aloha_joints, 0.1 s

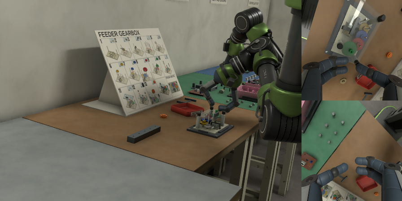R joints 3 -5 140 -26 -102 -152, 402 -288 118, 0 0 -100, -71 71 0, 15, tips 0 -16 130, 12 15 131, -12 15 130. L joints -62 1 117 -55 -101 -116, 364 -58 53, 23 8 -97, 90 36 24, 15, tips 0 17 126, 12 -15 130, -12 -16 131. Torso joints 538. Base. Camera -87 1169 391, 48 -84 -25, -86 -51 9
[-1.085, 0.013, 2.042, -0.957, -1.761, -2.019, 0.12, 0.000, 0.017, 0.126, 0.012, -0.015, 0.130, -0.012, -0.016, 0.131, 0.058, -0.087, 2.450, -0.455, -1.777, -2.648, 0.12, 0.000, -0.016, 0.130, 0.012, 0.015, 0.131, -0.012, 0.015, 0.130, 0.538, 0.000, 0.000, 0.000]

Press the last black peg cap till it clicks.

[-1.079, -0.002, 2.018, -0.933, -1.749, -1.998, 0.12, 0.000, 0.017, 0.132, 0.012, -0.015, 0.131, -0.012, -0.015, 0.131, 0.058, -0.081, 2.451, -0.455, -1.784, -2.651, 0.12, 0.000, -0.017, 0.130, 0.012, 0.015, 0.131, -0.012, 0.015, 0.130, 0.537, 0.000, 0.000, 0.000]
